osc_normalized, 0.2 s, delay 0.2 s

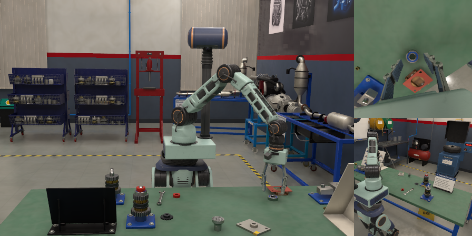R 423 369 53, 0 -1 -100, -50 -86 1, 71. Base. Camera 1978 -226 628, -98 9 -16, 9 100 2

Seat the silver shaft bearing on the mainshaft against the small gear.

[0.000, 0.000, 0.000, 0.000, 0.000, 0.000, -0.02, 0.000, 0.000, 0.000]
